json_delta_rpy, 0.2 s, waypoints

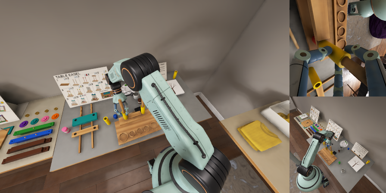R 394 230 945, -59 -6 -80, -72 48 50, 30, tips 0 -22 146, 21 12 148, -19 14 147. Base. Head -17 53. Camera 40 188 1562, 58 -18 -79, -30 -96 0

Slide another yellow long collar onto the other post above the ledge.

{"arm": {"position": {"x": -1.8, "y": -0.1, "z": -4.8}, "grip": 0.11, "thumb": {"thumb_x": 0.0, "thumb_y": 3.0, "thumb_z": -1.0}, "index": {"index_x": -8.1, "index_y": -4.1, "index_z": -4.1}, "middle": {"middle_x": 6.2, "middle_y": -4.1, "middle_z": -2.2}}, "head": {"pan": 0.1, "tilt": 0.0}}
